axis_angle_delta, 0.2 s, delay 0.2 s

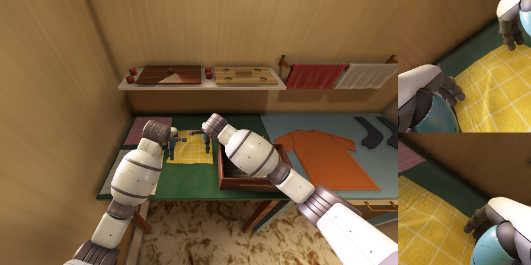R 747 -45 37, 0 -1 -100, 100 0 0, 102, tips 21 -3 153, 30 119 155, 6 119 154. L 696 136 45, -3 1 -100, -100 1 3, 102, tips 21 3 153, 30 -119 154, 6 -119 155. Base. Head 0 46. Camera 187 0 682, 70 0 -72, 0 -100 0

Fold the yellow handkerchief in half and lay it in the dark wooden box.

right position: 0.1 0.0 -0.2; gripper: 10.1; thumb: 0.0 0.0 0.0; index: 0.0 0.0 0.0; middle: 0.0 0.0 0.0
left position: 4.5 0.0 -0.8; rotation: 0.04 -1.00 -0.04 1.5; gripper: 10.2; thumb: 0.0 -0.1 0.0; index: 0.0 0.0 0.0; middle: 0.0 0.0 0.0
base: 0.0 0.0 0.0
